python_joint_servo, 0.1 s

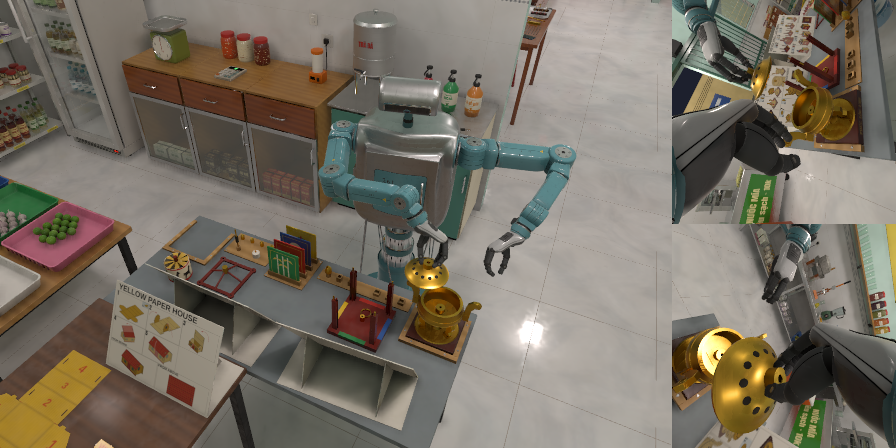R joints 96 -4 -78 69 81 -59 -28, 521 172 344, 38 2 -92, -7 100 0, 24, tips 15 19 125, 21 58 126, 4 58 126. L joints 96 103 -101 125 103 -31 -53, 409 382 254, 40 6 -91, -53 83 -18, 23, tips 15 -28 125, 21 -65 125, 4 -66 126. Torso joints 316. Base. Camera 1635 196 1404, -73 -22 -64, -28 96 -1
right.servo_j([1.684, -0.077, -1.359, 1.209, 1.407, -1.032, -0.484])
right.gripper.move(0.024)
right.move_thumb(0.015, 0.019, 0.125)
right.move_index(0.021, 0.058, 0.126)
right.move_middle(0.004, 0.058, 0.126)
left.servo_j([1.668, 1.799, -1.758, 2.176, 1.800, -0.534, -0.929])
left.gripper.move(0.023)
left.move_thumb(0.015, -0.028, 0.125)
left.move_index(0.021, -0.065, 0.125)
left.move_middle(0.004, -0.066, 0.126)
torso.move(0.316)
base.move(0.000, 0.000, 0.000)

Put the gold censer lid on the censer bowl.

right.servo_j([1.679, -0.186, -1.510, 1.098, 1.433, -0.882, -0.461])
right.gripper.move(0.009)
right.move_thumb(0.015, 0.041, 0.120)
right.move_index(0.020, 0.044, 0.121)
right.move_middle(0.004, 0.050, 0.122)
left.servo_j([1.666, 1.798, -1.760, 2.175, 1.800, -0.531, -0.931])
left.move_middle(0.004, -0.065, 0.126)
